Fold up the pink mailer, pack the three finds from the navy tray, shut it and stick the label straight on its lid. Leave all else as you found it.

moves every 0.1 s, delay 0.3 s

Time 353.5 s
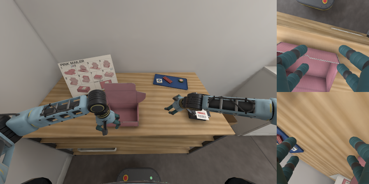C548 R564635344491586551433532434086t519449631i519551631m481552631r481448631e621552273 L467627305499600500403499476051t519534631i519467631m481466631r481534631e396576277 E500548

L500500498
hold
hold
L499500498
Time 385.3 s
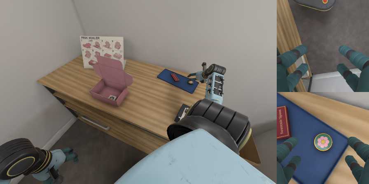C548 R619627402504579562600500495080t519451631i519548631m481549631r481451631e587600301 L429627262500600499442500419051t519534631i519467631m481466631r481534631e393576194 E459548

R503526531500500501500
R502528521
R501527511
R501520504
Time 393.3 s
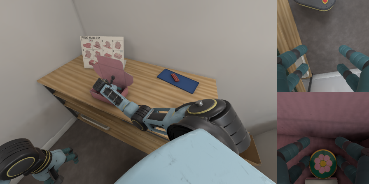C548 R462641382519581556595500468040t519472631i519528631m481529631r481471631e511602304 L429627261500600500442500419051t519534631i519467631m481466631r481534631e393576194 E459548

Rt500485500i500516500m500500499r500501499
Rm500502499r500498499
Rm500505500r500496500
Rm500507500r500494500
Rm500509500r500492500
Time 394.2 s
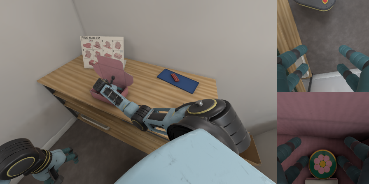C548 R462641382519581556595500468070t519457631i519544631m481536630r481462631e512602304 L429627261500600500442500419051t519534631i519467631m481466631r481534631e393576194 E459548

R502500500m500510500
R502492499m500509500
R501480498
R499458495m500500501
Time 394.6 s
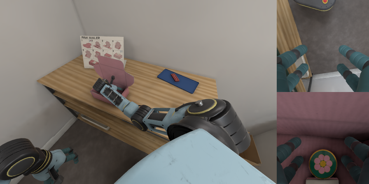C548 R462641382519581556595500468070t519457631i519544631m481545631r481456631e511602304 L429627261500600500442500419051t519534631i519467631m481466631r481534631e393576194 E459548

R499440490m500496500e495494504
R509437481503496501500m500495500e507505498
R523445471505491501500e518520484
R544463465506487501500e535534470
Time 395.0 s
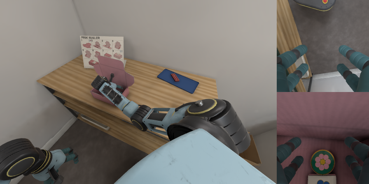C548 R461630381518581556595501468070t519457631i519544631m481548631r481456631e511602304 L429627261500600499442500419051t519534631i519467631m481466631r481534631e393575194 E459548

R562478464506486499500
R575491470504488497500m500499500
R581498478503490494500
R583503489500493493500e562519483
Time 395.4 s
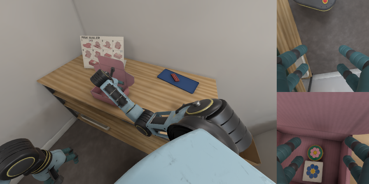C548 R472616371510578562598504480070t519457631i519544631m481544631r481456631e520610297 L429627261500600499442500419051t519534631i519467631m481466631r481534631e394576194 E459548

R583505499498494492500e559512488
R583506508497496492500e554506492
R582506515497496493500e550502493
R581506520497497494500e545499495
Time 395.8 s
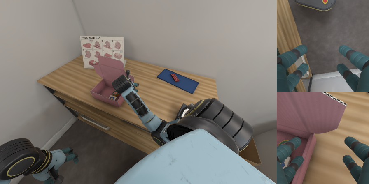C548 R497616366507576564599499490070t519457631i519544631m481544631r481456631e540618290 L429627261500600499442500419051t519534631i519467631m481466631r481534631e393576194 E459548

R580505525497497495500e541496498
R578505529497497496500e536494501
R577504533497496498500e533492505
R576504536498496499500e530491508
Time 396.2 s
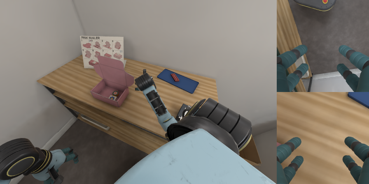C548 R523618372509578562600492495070t519457631i519544631m481544631r481456631e555618287 L429627262500600500442500419051t519534631i519467631m481466631r481534631e393576194 E459548

R575503539498495500500e527490512
R573503541499495501500e525488517
R572502543500494502500e524486521
R571501545501494503500e523483525
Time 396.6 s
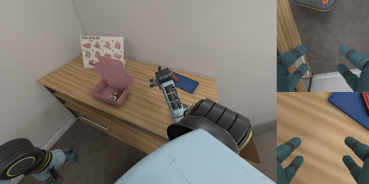C548 R547620383508580559600490500070t519457631i519544631m481544631r481456631e565616289 L429627262500600500442500419051t519534631i519467631m481466631r481534631e393576194 E459548

R570500546501493504500
R569500547502492505500
R566501549502492505500
R556510551503493505500
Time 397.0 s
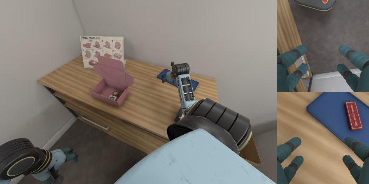C548 R569621398501581559599494508071t519457631i519544631m481544631r481456631e573611297 L429627262500600500442500419051t519534631i519467631m481466631r481534631e393576194 E459548

R542518549503495504500
R526518535
R513511518501499501500
R504504506
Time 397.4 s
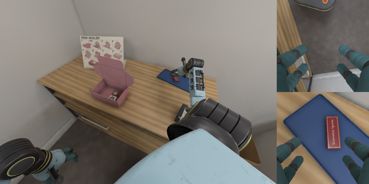C548 R589625416489579560599500517071t519457631i519544631m481544631r481456631e577601310 L429627261500600499442500419051t519534631i519467631m481466631r481534631e393576194 E459548

hold
R500500499
hold
R499503506
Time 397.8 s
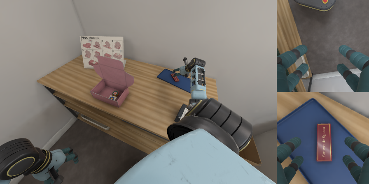C548 R591627419489579560598501518071t519457631i519544631m481544631r481456631e578598314 L429627261500600499442500419051t519534631i519467631m481466631r481534631e393576194 E459548

R497510520501500499500
R497517529
R497523532
R498526525
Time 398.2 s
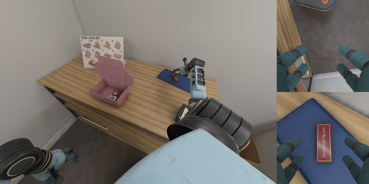C548 R590629423489579561598500518071t519457631i519544631m481544631r481456631e577597315 L429627261500600499442500419051t519534631i519467631m481466631r481534631e393576194 E459548

R498528515
R499524506
R499515501
hold
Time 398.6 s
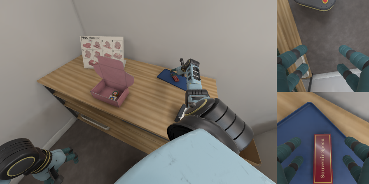C548 R590638431489579561598500518071t519457631i519544631m481544631r481456631e573590324 L429627261500600499442500419051t519534631i519467631m481466631r481534631e393576194 E459548

R500501499
hold
hold
Rt500507501i500495500m500494500r500507501
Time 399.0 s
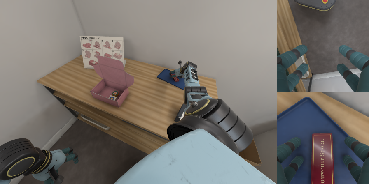C548 R590641432489579561598500518071t519457631i519544631m481544631r481456631e572589325 L429627261500600499442500418051t519534631i519467631m481466631r481534631e393576194 E459548

Rt500513501i500489500m500488500r500513501
Rt500512500i500489500m500488500
R500500499t500512500i500489500m500488500r500512500
Rt500505500i500488500m500488500r500512500
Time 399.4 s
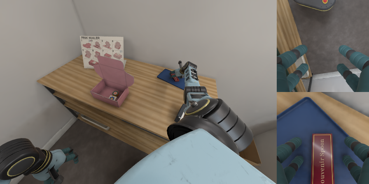C548 R590640432489579561598500518057t519465632i519538631m481538631r481461631e572588326 L429627261500600499442500419051t519534631i519467631m481466631r481534631e393576194 E459548

Rt500505500i500490500m500495500r500512500
Rt500505500i500494500m500495500r500505500
Ri500496500m500496500r500506500
Rt500503499i500496499m500496499r500504499
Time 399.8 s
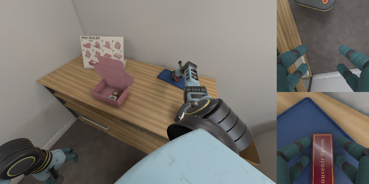C548 R590640432489579561598500518036t519473631i519526632m481527631r481472632e572588326 L429627262500600499442500419051t519534631i519467631m481466631r481534631e393576194 E459548

Rt500504498i500491497m500491497r500510497
Rt500500499i500499500m500496500r500506500
Rt500499500r500506499
Rt500498501r500507500
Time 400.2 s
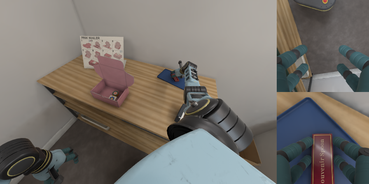C548 R590640432489579561598500517025t519478630i519520630m481525631r481473631e572588326 L429627261500600499442500419051t519534631i519467631m481466631r481534631e393576194 E459548

Rm500495499r500507499
Ri500501500m500495499r500508499
Rm500494499r500508499
Rm500493499r500509499
Rr500509498
Rm500492498r500510498
Rm500491498r500510498
hold
Rm500490498r500511498
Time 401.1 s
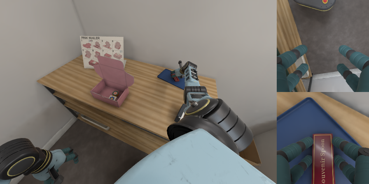C548 R590640432489579561598500518030t519477631i519523631m481526632r481474632e572588326 L429627262500600499442500419051t519534631i519467631m481466631r481534631e393576194 E459548

Rr500511497
Rm500489497r500512497
Rm500488497
Rr500512497
Rm500487497r500513497
hold
Rm500486496r500514496
hold
Rm500485496
R500493499r500515496
R500480499m500484496
R491465498499503497500m500484495
R476454493498509492500m500483495r500516495
R459452483497513488500
R446457470498515485500m500482495r500517495
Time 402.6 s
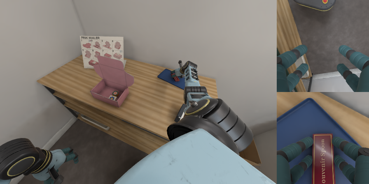C548 R590638431490579561598500517030t519477631i519523631m481526632r481475632e573589324 L429627261500600499442500419051t519534631i519467631m481466631r481534631e393576194 E459548

R441465458500514486500e492531474
R441473447502511487500m500481494e493531469
R443480441504508490500r500518495e495530466
R444486437505505492500e494528465
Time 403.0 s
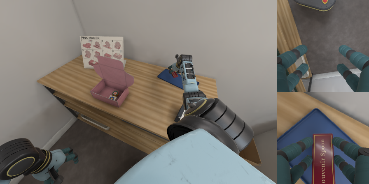C548 R578623426508581559599487505030t519477631i519523631m481526632r481475631e571598318 L429627261500600499442500419051t519534631i519467631m481466631r481534631e393576194 E459548

R445491435505504493500m500480494r500519494e494525465
R445494435506502494500e493522465
R445496435506501496500m500479493e492519467
R444498436506500497500r500520494e491517470
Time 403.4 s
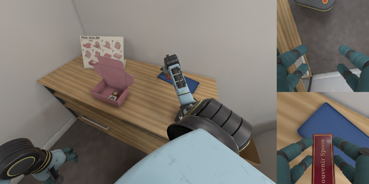C548 R557616405524575562596474494030t519477631i519523631m481525631r481475632e569607307 L429627261500600499442500419051t519534631i519467631m481466631r481534631e393576194 E459548

R442499438505499498500e488514474
R440501440505499499500m500478493r500520493e485512479
R437501444504499501500r500521493e479511484
R434502447504499502500e473510489
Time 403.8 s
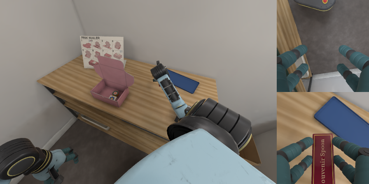C548 R540615385528569567595470491030t519477631i519523631m481525631r481475632e567613296 L429627261500600499442500419051t519534631i519467631m481466631r481534631e393576194 E459548

R431502454504499503500m500477493e462511491
R427502460503499504500m500477492r500522492e445512482
R423501469502499506500e426511472
R419500478500500507500m500476492r500523492e422503478
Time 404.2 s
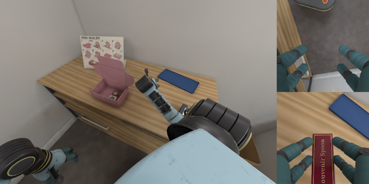C548 R519616368527566570595471491030t519477631i519523631m481525631r481475632e560617292 L429627262500600499442500418051t519534631i519467631m481466631r481534631e393576194 E459548

R418498490499501508500e426494494
R418496501498502509500e432485510
R420496513496503511500m500475491r500524491e434477519
R422495523494504511500
